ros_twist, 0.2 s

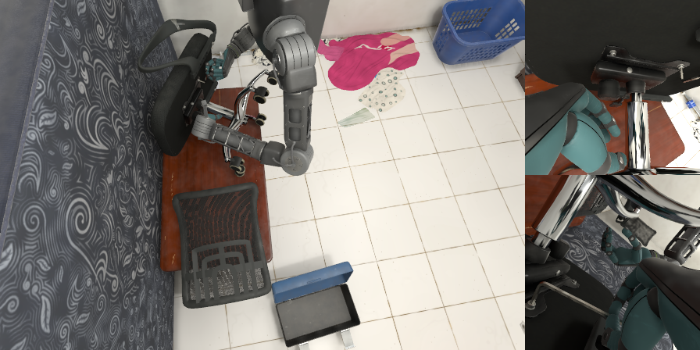R 276 -80 775, 100 -9 -1, 9 98 -16, 0, tips 18 38 106, 20 51 108, 7 45 63, -10 43 56. L 286 95 697, -69 -38 -62, -73 42 55, 22, tips 15 -28 124, 21 -66 126, 4 -66 125, -12 -66 122. Base. Camera 322 794 1839, -12 -32 -94, -95 32 1

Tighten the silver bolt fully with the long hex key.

right_twist: {linear: {x: -0.002, y: -0.004, z: -0.001}, angular: {x: 0.01, y: -0.02, z: 0.00}}
right_gripper: {position: 0.000}
right_thumb: {thumb_x: 0.000, thumb_y: 0.000, thumb_z: 0.000}
right_index: {index_x: 0.000, index_y: 0.000, index_z: 0.000}
right_middle: {middle_x: 0.000, middle_y: 0.000, middle_z: 0.000}
right_ring: {ring_x: 0.000, ring_y: 0.000, ring_z: 0.000}
left_twist: {linear: {x: 0.000, y: 0.000, z: 0.000}, angular: {x: 0.00, y: 0.00, z: 0.00}}
left_gripper: {position: 0.022}
left_thumb: {thumb_x: 0.000, thumb_y: 0.000, thumb_z: 0.000}
left_index: {index_x: 0.000, index_y: 0.000, index_z: 0.000}
left_middle: {middle_x: 0.000, middle_y: 0.000, middle_z: 0.000}
left_ring: {ring_x: 0.000, ring_y: 0.000, ring_z: 0.000}
cmd_vel: {linear: {x: 0.000, y: 0.000}, angular: {z: 0.00}}
